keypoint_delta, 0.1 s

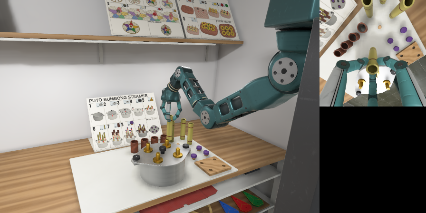R 60 361 1023, 0 100 2, 72 1 -70, 23, tips 0 -20 151, 17 10 151, -17 10 151. Base. Camera 573, 1 28 96, 100 -2 0

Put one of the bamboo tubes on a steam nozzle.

R472479458507501485491500509t500514493i481489489m518489490 B500500500
